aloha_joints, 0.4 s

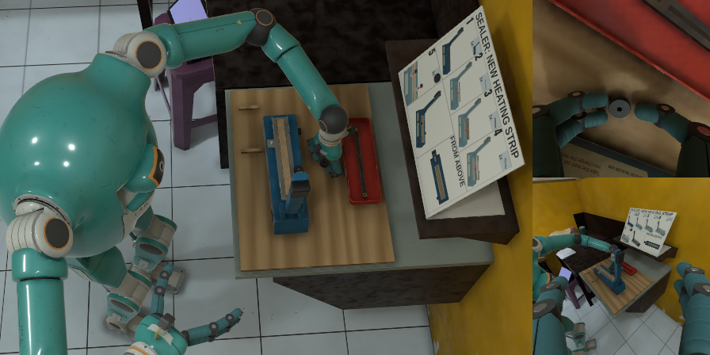R joints 51 72 20 97 131 -87 66, 412 -277 547, 24 93 -30, 97 -26 -4, 126, tips 0 -75 146, 12 74 147, -12 74 147. L joints 62 64 -60 86 -103 76 -4, 497 334 18, -1 0 -100, 78 -63 0, 28, tips 0 23 129, 12 -22 131, -12 -22 131. Torso joints 463. Base. Camera 634 -633 1816, -14 43 -89, 94 34 2
[1.075, 1.112, -1.055, 1.506, -1.795, 1.327, -0.063, 0.22, 0.000, 0.023, 0.129, 0.012, -0.022, 0.131, -0.012, -0.022, 0.131, 0.896, 1.252, 0.358, 1.700, 2.290, -1.524, 1.145, 1.00, 0.000, -0.075, 0.146, 0.012, 0.074, 0.147, -0.012, 0.074, 0.147, 0.463, 0.000, 0.000, 0.000]

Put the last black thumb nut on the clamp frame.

[1.075, 1.113, -1.055, 1.507, -1.795, 1.327, -0.063, 0.12, 0.000, 0.017, 0.129, 0.012, -0.015, 0.131, -0.012, -0.014, 0.131, 0.896, 1.251, 0.358, 1.699, 2.290, -1.525, 1.145, 1.00, 0.000, -0.075, 0.146, 0.012, 0.074, 0.147, -0.012, 0.074, 0.147, 0.463, 0.000, 0.000, 0.000]
